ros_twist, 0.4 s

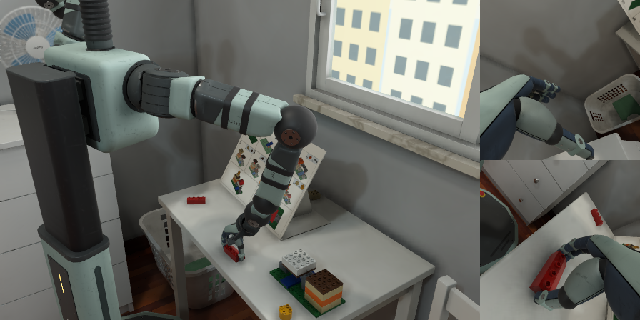R 223 -267 15, 1 1 -100, 24 97 1, 58, tips 12 5 104, 20 76 105, 5 76 105, -9 34 53. L 276 387 467, 0 0 -100, -100 0 0, 81, tips 13 10 103, 18 -89 104, 3 -90 105, -11 -90 102. Base. Camera -512 -960 792, 67 60 -43, 67 -75 -1

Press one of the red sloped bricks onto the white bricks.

right_twist: {linear: {x: 0.009, y: -0.052, z: 0.053}, angular: {x: 0.00, y: 0.01, z: -0.21}}
right_gripper: {position: 0.044}
right_thumb: {thumb_x: 0.000, thumb_y: 0.000, thumb_z: 0.000}
right_index: {index_x: 0.000, index_y: 0.000, index_z: 0.000}
right_middle: {middle_x: 0.000, middle_y: 0.000, middle_z: 0.000}
right_ring: {ring_x: 0.000, ring_y: 0.000, ring_z: -0.005}
left_twist: {linear: {x: 0.001, y: 0.000, z: 0.000}, angular: {x: 0.00, y: 0.00, z: 0.00}}
left_gripper: {position: 0.081}
left_thumb: {thumb_x: 0.000, thumb_y: 0.000, thumb_z: 0.000}
left_index: {index_x: 0.000, index_y: 0.000, index_z: 0.000}
left_middle: {middle_x: 0.000, middle_y: 0.000, middle_z: 0.000}
left_ring: {ring_x: 0.000, ring_y: 0.000, ring_z: 0.000}
cmd_vel: {linear: {x: 0.000, y: 0.000}, angular: {z: 0.000}}
